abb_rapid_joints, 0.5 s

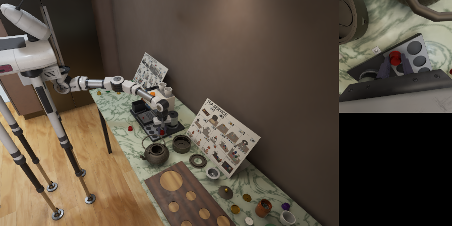R joints 25 92 99 46 82 85 35, 701 -513 45, 0 0 -100, -96 28 0, 29. Torso joints 669. Base. Camera 184 -1313 964, 46 64 -62, 83 -55 4
MoveAbsJ [25.3,92.0,99.2,46.3,82.4,84.7,35.3], vmax, fine, tool0;
g_MoveTo 29.3;
Set_torso [669.1];
Set_base [0.0,0.0,0.0];

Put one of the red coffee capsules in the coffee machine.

MoveAbsJ [25.2,91.9,99.3,46.3,82.4,84.5,35.4], vmax, fine, tool0;
g_MoveTo 23.3;
Set_base [0.0,-0.1,0.0];
